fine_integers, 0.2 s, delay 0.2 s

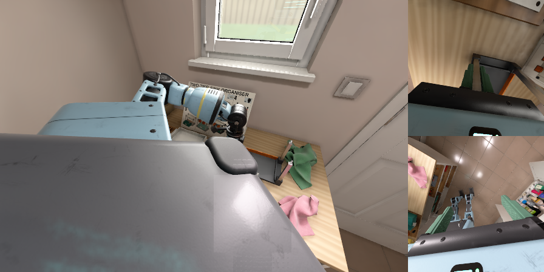R 348 -290 458, 1 1 -100, 0 -100 -1, 110. L 357 447 93, 0 0 -100, 69 73 0, 14. Base. Head 72 42. Camera 104 78 584, 23 71 -67, 95 -31 0
34819,-29024,45803,-31344,-7,-110,11000,35692,44658,9301,11622,29176,33,1355,0,0,0,12543,7294

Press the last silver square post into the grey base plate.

35030,-28862,45796,-31358,-8,-85,11000,35698,44656,8496,11657,29197,5,50,28,-2,-3,12543,7294
